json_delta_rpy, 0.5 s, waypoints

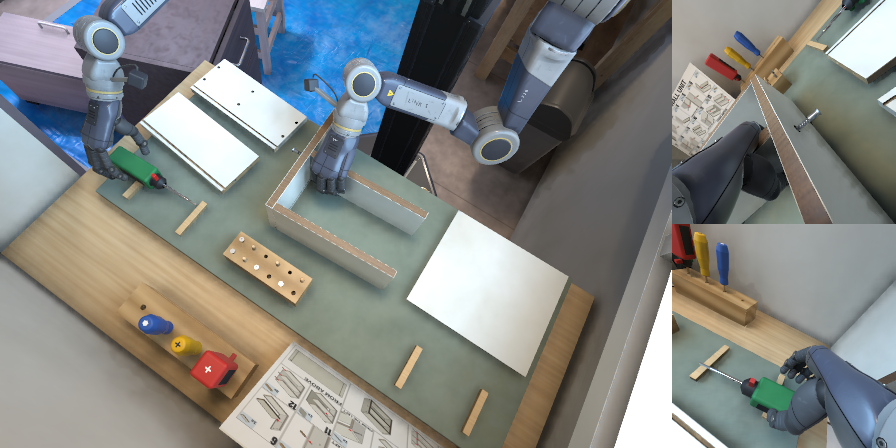R 619 -360 101, 0 29 -96, 100 4 1, 55, tips 15 13 124, 21 84 126, 4 84 125, -13 83 122, -28 85 110. L 400 -5 70, -2 16 -99, -100 0 2, 10, tips 8 -34 123, 21 -59 125, 6 -58 125, -13 -57 122, -27 -56 109. Base. Camera 751 179 840, -33 -14 -93, -55 83 7

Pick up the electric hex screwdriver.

{"right": {"position": {"x": 0.9, "y": 11.0, "z": -41.6}, "rotation": {"roll": -0.2, "pitch": -0.3, "yaw": 0.0}, "thumb": {"thumb_x": 0.0, "thumb_y": -1.5, "thumb_z": 0.0}, "index": {"index_x": 0.0, "index_y": -1.0, "index_z": -0.5}, "middle": {"middle_x": 0.1, "middle_y": -2.3, "middle_z": 0.0}, "ring": {"ring_x": 0.0, "ring_y": -0.4, "ring_z": 0.0}, "little": {"little_x": -0.3, "little_y": -0.3, "little_z": -0.8}}, "left": {"position": {"x": -0.9, "y": 0.2, "z": -2.2}, "rotation": {"roll": 0.2, "pitch": 0.1, "yaw": -0.3}, "grip": 0.00, "thumb": {"thumb_x": 9.8, "thumb_y": -47.0, "thumb_z": -29.0}, "index": {"index_x": -1.1, "index_y": 27.5, "index_z": -14.0}, "middle": {"middle_x": -0.9, "middle_y": 12.9, "middle_z": -6.2}, "ring": {"ring_x": 0.8, "ring_y": 6.5, "ring_z": -2.4}, "little": {"little_x": 0.6, "little_y": 2.0, "little_z": -0.6}}, "base": {"forward": 0.0, "left": -0.2, "turn_left": 0.0}}
